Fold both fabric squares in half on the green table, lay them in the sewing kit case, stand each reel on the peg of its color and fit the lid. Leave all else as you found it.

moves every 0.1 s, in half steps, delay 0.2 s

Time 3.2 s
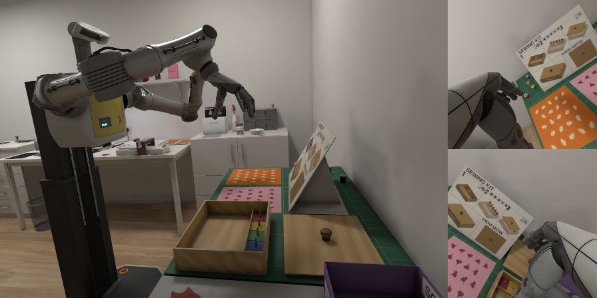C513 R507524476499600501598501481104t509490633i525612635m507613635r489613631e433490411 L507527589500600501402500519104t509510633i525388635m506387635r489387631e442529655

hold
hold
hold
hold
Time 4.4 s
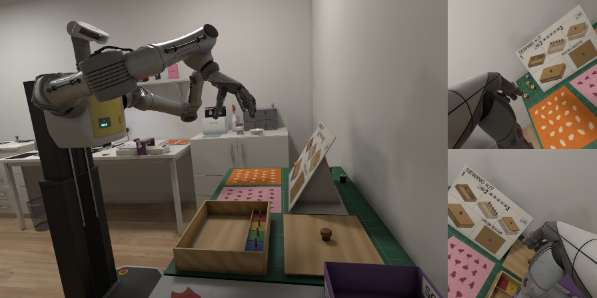C513 R507524478500600500598500481104t509490633i525612635m507613635r489613631e433489411 L506527591500600500402500519104t509510633i525388635m506389635r489387631e441529655

Li493500500m500554455r500565456
Lm501530454r501545447
Lm501509477r502516460
Lm501503492
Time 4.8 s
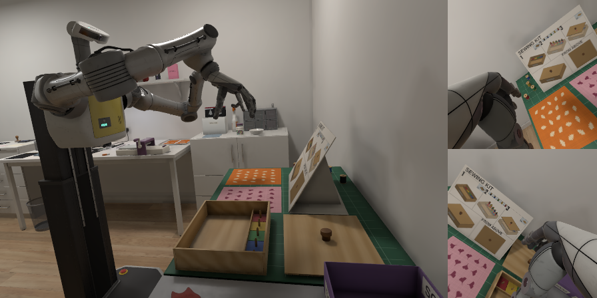C513 R507523478500600500598500481104t509490633i525612635m507613635r489613631e433489411 L506527591500600500402500519074t509510633i517388634m506451591r488456591e441529655

Lm500500496r501501493
Lr500499495
Rm500499500
Ri498500500m499487501r500493501 Lm500500499
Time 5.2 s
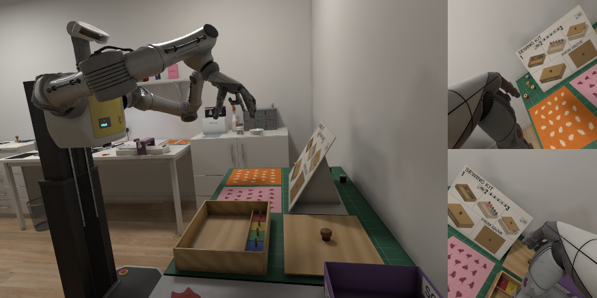C513 R507524478500600500598500481104t509490633i525612635m507613635r489613631e433489411 L506527591500600500402500519074t509510633i517388634m507453581r490457573e441529655

Ri495500500m498454486r499465497
Ri493500499m499443464r500436470
Ri494500499m501455452r500442450
Rm501481465r503472448
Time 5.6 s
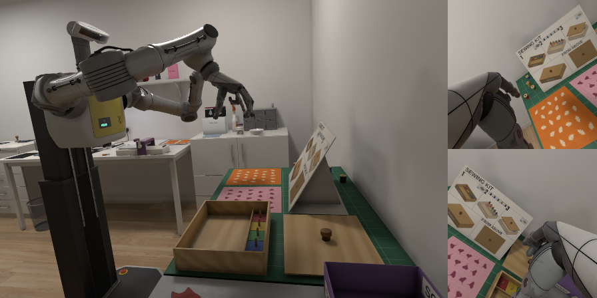C513 R507523478500600500598500481083t509490633i520612635m505566620r486571625e433489411 L506527591500600500402500519074t509510633i517388634m507453580r489456571e441529655

hold
Rm501498493
Rm501500495r500500496
Rr500500498
